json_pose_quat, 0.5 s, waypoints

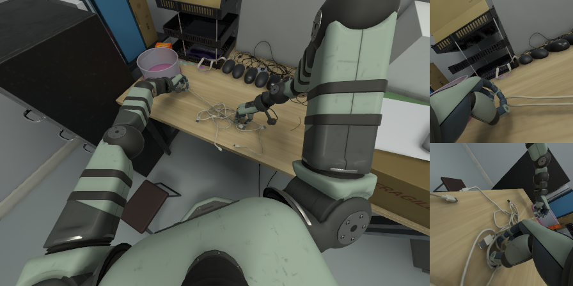R 442 -266 763, -1 1 -100, 57 82 1, 12, tips 13 22 104, 12 57 105, 5 37 62, -8 33 55. L 715 -88 779, 6 -52 -85, -85 42 -31, 0, tips 16 -38 91, 16 -49 91, 5 -38 53, -8 -36 47. Camera 116 -23 1282, 45 -16 -88, -33 -94 0
{"right": {"position": [0.442, -0.266, 0.763], "rotation": [0.004, -0.299, -0.954, -0.004], "gripper": 0.012, "thumb": [0.013, 0.022, 0.104], "index": [0.012, 0.057, 0.105], "middle": [0.005, 0.037, 0.062], "ring": [-0.008, 0.033, 0.055]}, "left": {"position": [0.715, -0.088, 0.779], "rotation": [0.107, 0.478, -0.836, 0.248], "gripper": 0.000, "thumb": [0.016, -0.038, 0.091], "index": [0.016, -0.049, 0.091], "middle": [0.005, -0.038, 0.053], "ring": [-0.008, -0.036, 0.047]}}

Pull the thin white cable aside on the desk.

{"right": {"gripper": 0.014, "thumb": [0.012, 0.020, 0.105], "index": [0.013, 0.057, 0.105], "middle": [0.005, 0.037, 0.061], "ring": [-0.008, 0.034, 0.055]}, "left": {"position": [0.715, -0.088, 0.778], "thumb": [0.017, -0.050, 0.082], "index": [0.018, -0.037, 0.084]}}
